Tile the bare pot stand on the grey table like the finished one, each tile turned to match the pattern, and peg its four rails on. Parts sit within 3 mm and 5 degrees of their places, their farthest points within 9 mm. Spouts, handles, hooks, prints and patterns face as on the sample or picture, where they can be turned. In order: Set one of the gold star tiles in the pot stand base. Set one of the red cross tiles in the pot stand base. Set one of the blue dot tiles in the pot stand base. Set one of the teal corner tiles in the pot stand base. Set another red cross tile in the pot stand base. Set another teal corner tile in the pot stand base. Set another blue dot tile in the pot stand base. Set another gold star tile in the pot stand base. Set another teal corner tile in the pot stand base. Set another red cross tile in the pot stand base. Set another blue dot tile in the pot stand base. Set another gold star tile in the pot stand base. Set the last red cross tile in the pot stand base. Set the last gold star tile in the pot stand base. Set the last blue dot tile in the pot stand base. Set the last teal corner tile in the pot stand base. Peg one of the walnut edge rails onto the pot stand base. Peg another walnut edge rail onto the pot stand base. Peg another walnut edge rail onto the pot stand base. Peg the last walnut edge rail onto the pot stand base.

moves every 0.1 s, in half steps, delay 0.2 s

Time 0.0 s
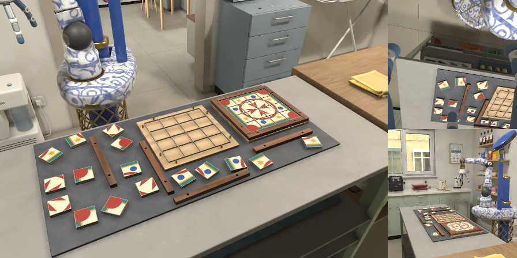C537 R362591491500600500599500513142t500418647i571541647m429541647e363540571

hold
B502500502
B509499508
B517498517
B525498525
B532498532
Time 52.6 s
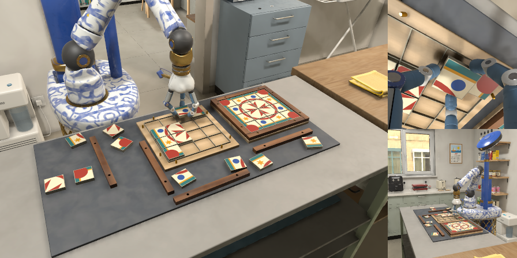C537 R492658483500600500589500545050t500473646i532516647m468516647e446554536

R497518500
R497518500i494499499m506499499
R499514498i498500500m502500500
R502510499t500499500i501500500m499500500
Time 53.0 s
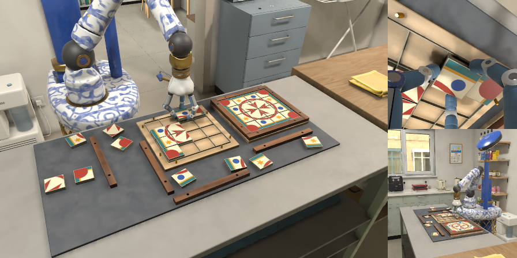C537 R491661483500600499589501545050t500473646i532516647m468516647e447556536

Rt500498500i501501500m499501500
R500500500t500497500i501501500m498501500
Rt500497500i502502500
Rt500493501i505504500m496503500
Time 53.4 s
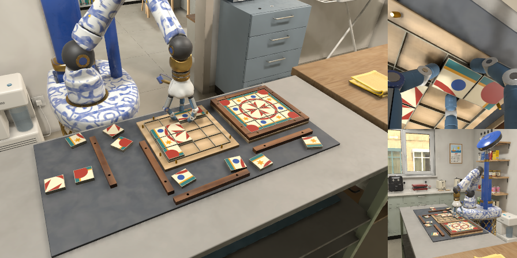C537 R492663482500600499589500545055t500470646i534517647m466517647e448556536

Rt500489501i507506500m495504500
Ri504504500m497504500
Rt500494500i500502500m500502500
Ri498500500
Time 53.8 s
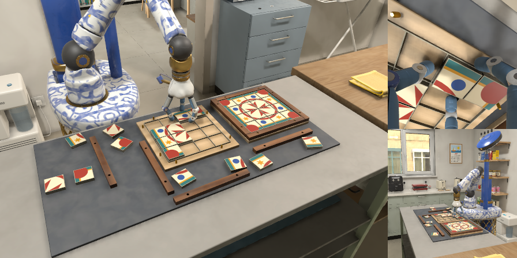C537 R492663482500600499589500545069t500460647i539521647m462520647e448556536

R500496500
R500478500
R494462499
R471464490500498500500e469480500
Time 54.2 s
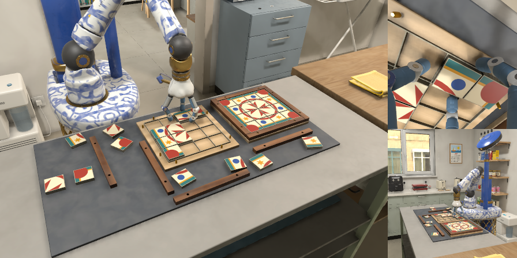C537 R492661483500600499589500545070t500458646i538521647m463521647e447555536

R444474481500496500500e460474491
R415486471500494500500e447464479
R392496461501492502500e440460467
R382500459501492502500e436462462
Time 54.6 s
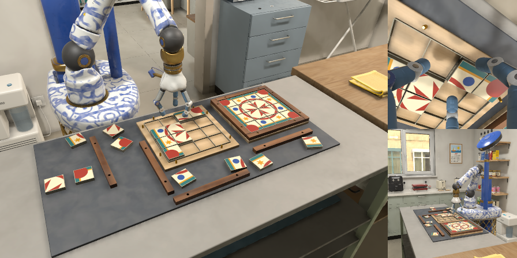C537 R480655478501600499588500547069t500458646i538521647m463521647e437549533

R381500460500492503500e434466463
R382500462500492503500e434472466
R382500459500494503500e442480472
R384500455500492503500e458486477
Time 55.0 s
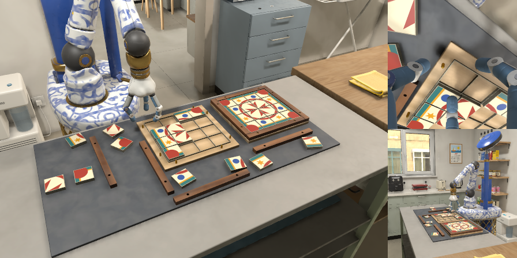C537 R451655468501600500585499553069t500458646i538521647m463521647e422541524

R387500450498492501500
R388500447498492501500
R385500449498492504500
R389504464498494504500
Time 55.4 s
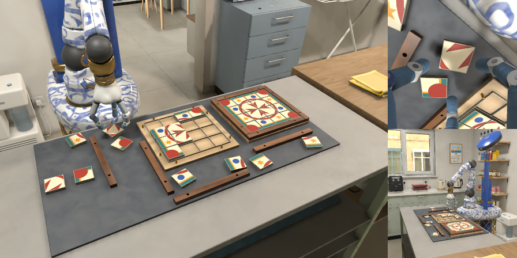C537 R430655458502600501582498558069t500458646i538521647m463521647e413538517

R398508479498494504500
R422510489
R448510490500498503500
R474506493
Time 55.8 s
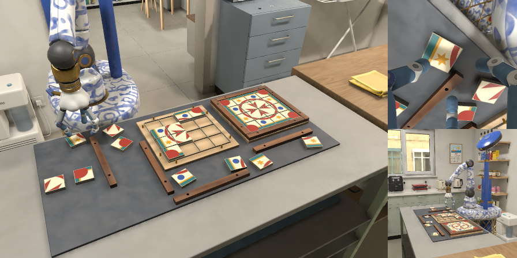C537 R407657452501600500579499561069t500458646i538521647m463521647e407537511

hold
hold
hold
R496510495
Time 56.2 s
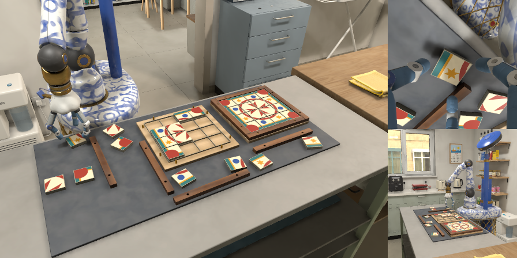C537 R405658452500600500579500561069t500458646i538521647m463521647e405537509

R497518493498498501500
R498520494
R499518498
R500518500
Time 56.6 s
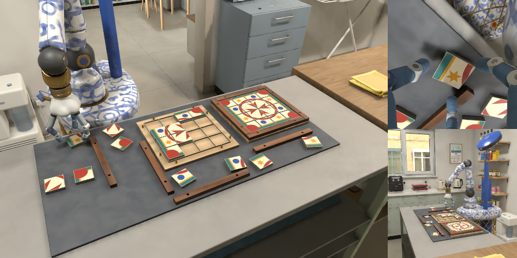C537 R405661451500600500578500562069t500458646i538521647m463521647e400538505

R500520500t500503500i497499500m503499500
R500516500t500508500i492496500m508496500
R500510500t500512500i489494500m511494500
Rt500512500i489493499m511494499
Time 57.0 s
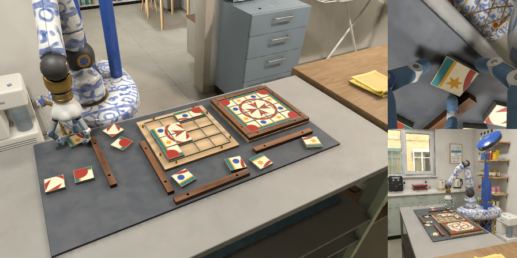C537 R405665450500600500578500562060t500463647i533519647m467519647e394538500

Rt500512500i500500499m499501499
Rt500507500i497499499m503500499
Rt500502499i492496498m509496498
Rt500502498i486493496m515491496
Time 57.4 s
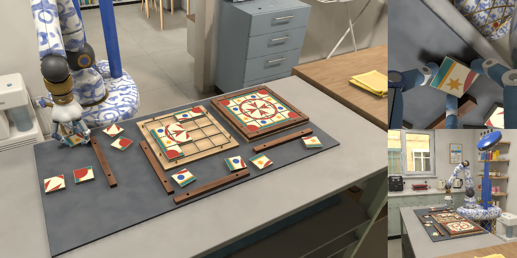C537 R405665450500600500578501562052t500473647i533518647m467519647e393538500

Rm514492496
Rt500504498i487496497m512495497
Ri488498497m512497497
hold
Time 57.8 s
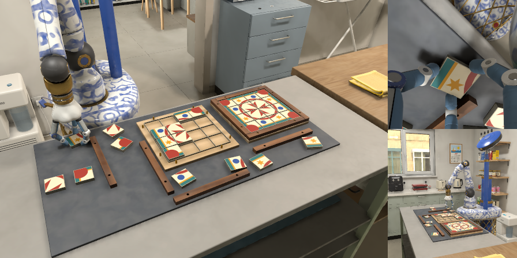C537 R405665451500600500578501562050t500472646i532516647m468516647e393538499

Rm513497497
R500496500
R500476500t500503499i489498498m511498497
R504456499500504500500t500502499i490499498
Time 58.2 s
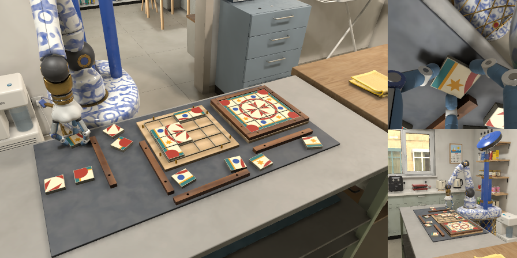C537 R405665451500600500578500562050t500472646i532517647m468517647e393538500

R529452505500520497500
R560456511503538495500t500501500m510498498e569502550
R590474522505558493500i491499498e548504541
R610492532507574492500e542506533
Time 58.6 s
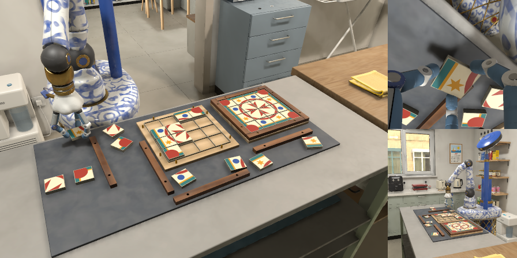C537 R411656452501600500587499550051t500472646i532517647m468517647e409538511

R616500545509580492500e550510537
R617500552509582492500e556516547
R615500551509582492500t500501499m510499498e559520550
R616500545512582493500e562526548
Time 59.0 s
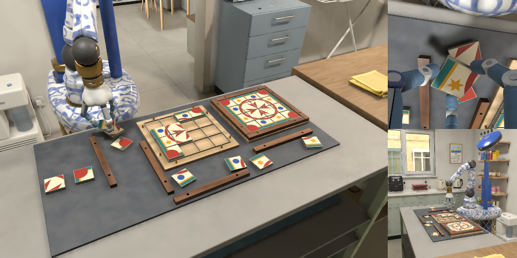C537 R436655461506600503600494493051t500472646i532517647m468517647e421540521

R618500544514582492500e563532547
R616500542515582493500e562538548
R608500539515576493500e554538541
R596502533513566494500e545536536
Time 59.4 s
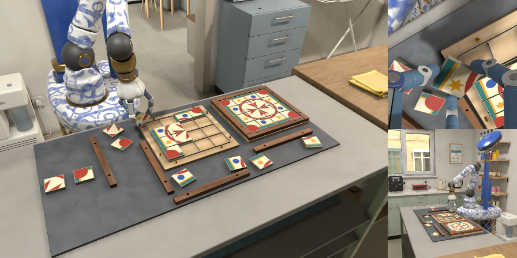C537 R462655471512599506577495436051t500472646i532517647m468517647e436548533

R573504526512550496500m509498498e533528525
R549508519509534495500
R523506510505518496500
hold
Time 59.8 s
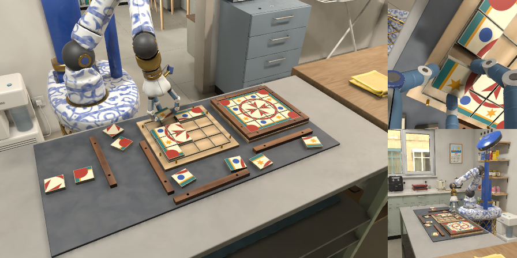C537 R478656478517598508547499412051t500472646i532517647m468517647e445555539

R500498500
hold
hold
hold
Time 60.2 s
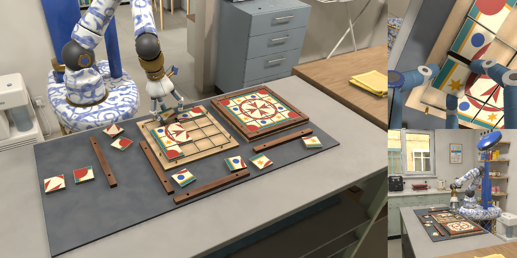C537 R479656478518598509545500411051t500472646i532517647m468517647e445555539

R500506500498498501500
R500514500495498504500
R500518500
R500518500i493499499m507499499
R500514500t500501500i498500500m502500500
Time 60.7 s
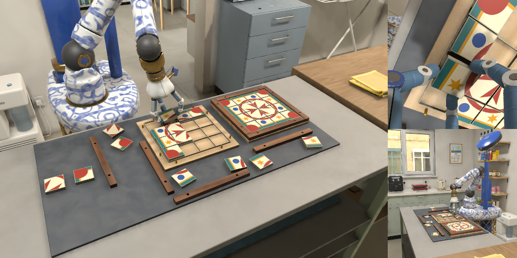C537 R479659478516598507546499411051t500472646i532517647m468517647e446557540

R500508500t500499500i501500500m499500500
Rt500498500i501501500m499501500
Rt500497500i501501500m499501500
R500500500t500497500i502501500m498501500
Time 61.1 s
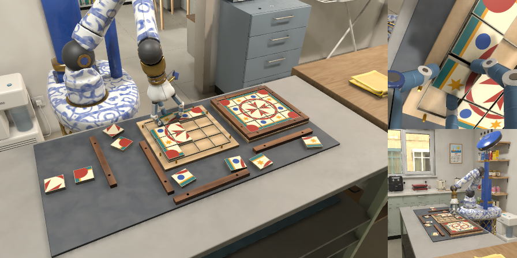C537 R479661478516598507545499411053t500471646i533518647m467518647e447557539

Rt500490500i505503499m495503499
Rt500489500i505503499
Rt500492501i502502500m498502500
Rt500496501i500501500m500501500
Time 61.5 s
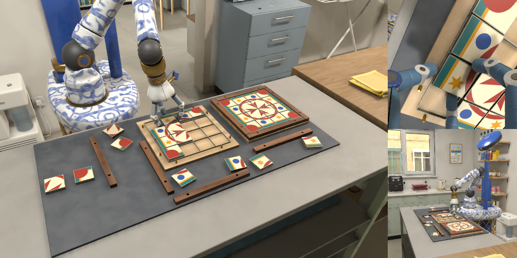C537 R479661478516598507546499411063t500464646i536520647m464520647e447557539

hold
R500496500
R500478500
R496462495
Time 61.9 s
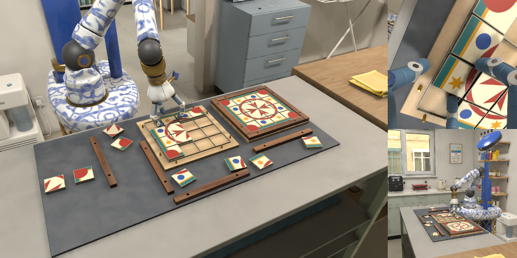C537 R479661478516598507546499411070t500458647i537521647m463521647e447557539

R481468479498502501500e490492498
R465484459e503496482
R444494437499502506500
R427498420498504507500
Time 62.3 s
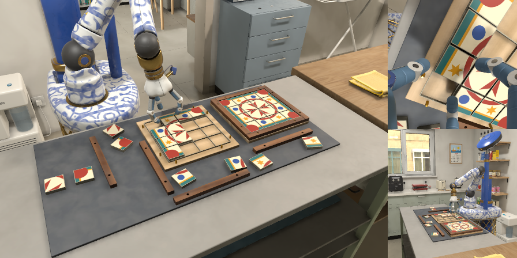C537 R474655472516599506545498411070t500458647i537521647m463521647e445555538

R424498412498504507500
R422500414498504507500e522502428
R421500412496502508500e523508427
R421500412496502508500e518508424
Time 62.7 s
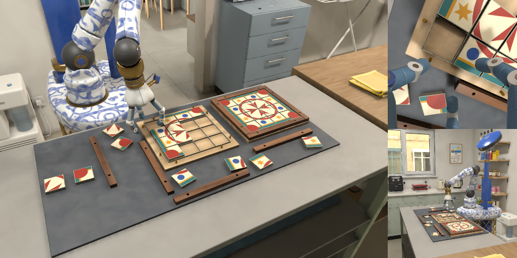C537 R457655452511599504542499409070t500458647i537521647m463521647e448554523

R421500412496504508500
R421500412496504508500
R424498412496504508500e509518418
R424500415496504508500e509524418
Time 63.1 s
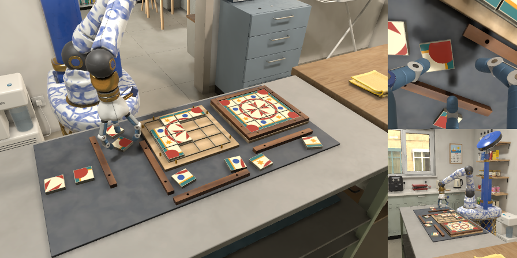C537 R440655433506600502540500409070t500458647i537521647m463521647e451555505

R429506421496502508500e501526422
R438512429497502505500e496526428
R454512447497502505500
R470510465
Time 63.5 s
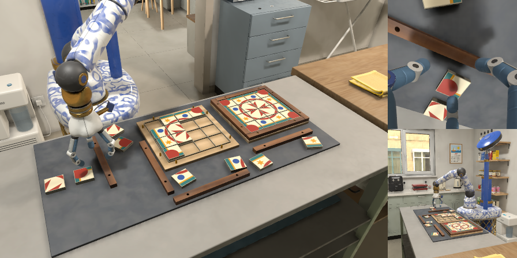C537 R426656417502600501539500408070t500458647i537521647m463521647e451561487

R483506483
hold
hold
hold
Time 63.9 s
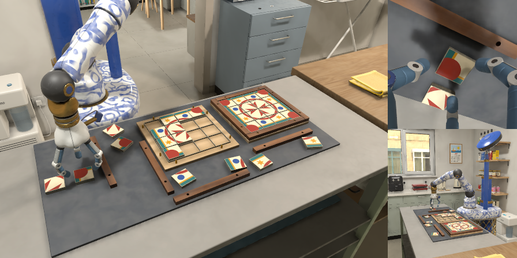C537 R422658412500600500538500408070t500458647i537521647m463521647e450563481

R504516502
R504532502
R503534500
R501526502t500503500i497499500m503498500
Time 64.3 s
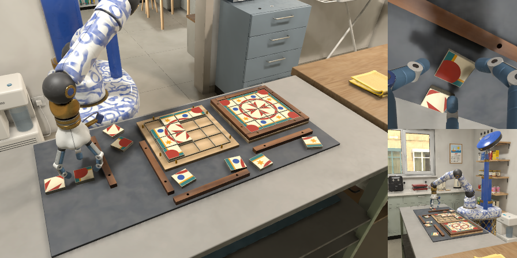C537 R423662413500600500538500408070t500458647i537521647m463521647e451564481

R500516500t500509500i493496500m508496500
R500508500t500512500i489494500m511494500
R500504500t500513500i489494500m507496500
Rt500513500i500501500m499501500
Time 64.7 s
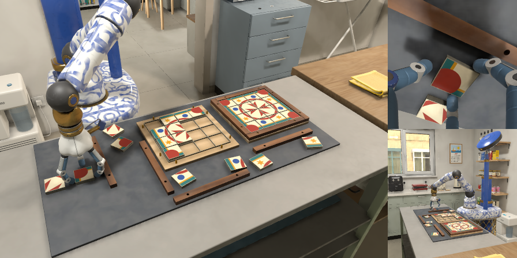C537 R423665413500600500538500408057t500466647i533518647m468518647e451565479

Rt500507500i497499499m503499499
Rt500502498i492496497m510495497
Rt500501498i487492496m515492496
Ri487494496
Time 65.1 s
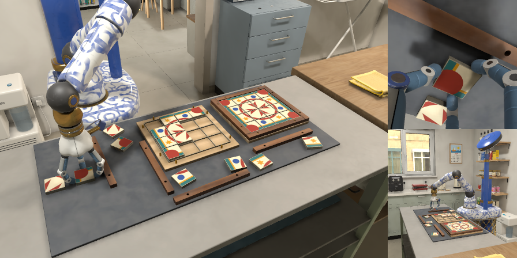C537 R423666413500600500538500408051t500473647i532517647m468518647e451566479

Rt500504498i487496497m512496497
Ri488498497
Rm512497497
hold
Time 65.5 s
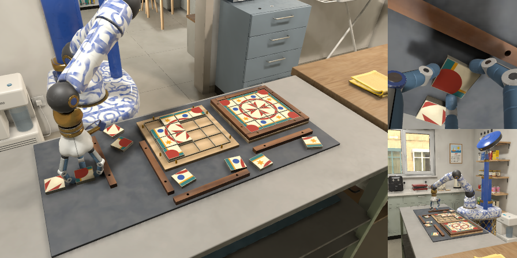C537 R423666413500600500538500408050t500473646i532516647m469516647e452566479

R500496500t500503499i489498498m512497497
R498476501t500502499i489499498m511498497e503494510
R501456504i490499498m510498498
R518452522502500499500t500501500i490499498
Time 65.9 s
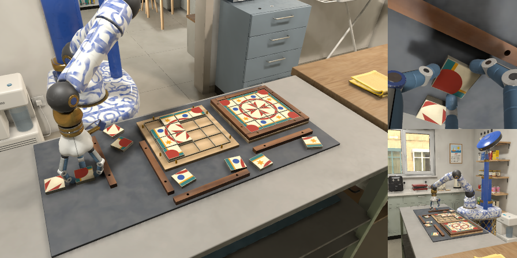C537 R423663413500600500538500408050t500473646i532517647m469517647e452565480

R535456544502500496500m510498498
R552474568503498495500i491499498m510499498
R565492584505496493500t500501500e501476581
R570500590505496493500m509499498e502480586
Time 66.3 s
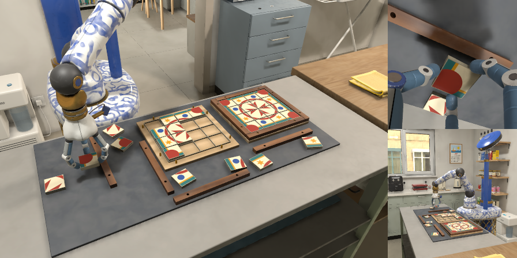C537 R432655425503600501539500408051t500473646i532517647m468517647e450558492

R571500592504496492500e494480585
R571500592505496491500e487480583
R570500593507498492500e484484579
R571500592505498493500e480488578
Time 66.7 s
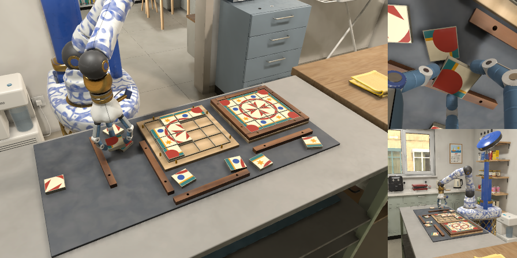C537 R447655445509600504542500409051t500472646i532517647m468518647e449554511

R570500590504496492500e479492573
R564500582505496491500e480496565
R556502573504496492500i492499498
R542506556503498495500
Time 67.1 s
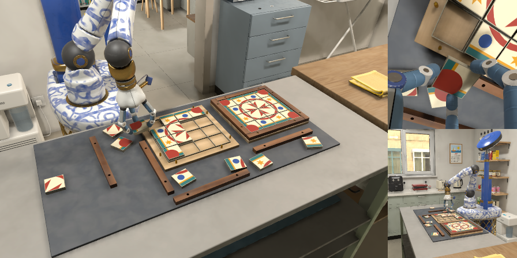C537 R462655464514599507544500410051t500473646i532517647m468518647e445552528

R529508539
R517506517503500497500
hold
R499500498
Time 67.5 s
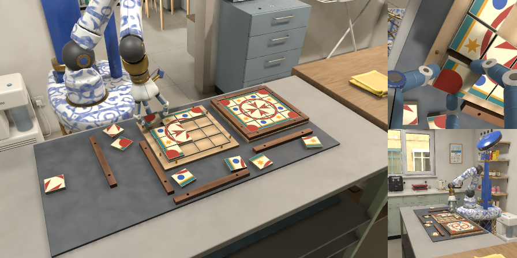C537 R467656472516598508544501410051t500473646i532517647m468518647e443553534

hold
hold
R499506498499500498500
R497512500
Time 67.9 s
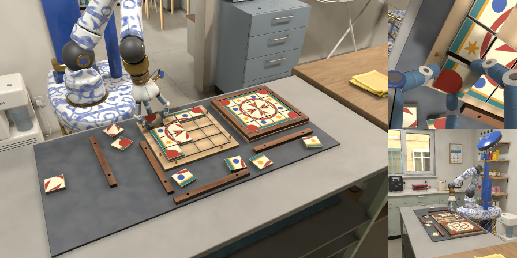C537 R467657471516598509545501410051t500473646i532517647m468518647e443552534

R497516500
R497518500498500501500t500500499i494499499m507499499
R500514500t500500499i498500500m502500500
R500508500t500499500i501500500m499500500
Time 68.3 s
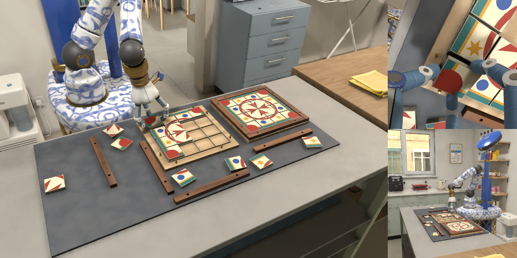C537 R467661471516598508544500410051t500472646i532517647m468518647e444553533

R500504500i501501500m499501500
Rt500497501i501501500m499501500
Ri502501500m498502500
Rt500489500i505504499m495503499
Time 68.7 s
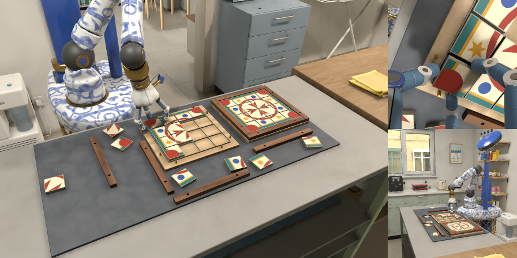C537 R467661471516598508545500410054t500471646i533518647m467518647e445553532

Rt500488500i506504499m494504499
Rt500490500i503503500m497502500
Ri500501500m500501500
Ri498500500m501500500
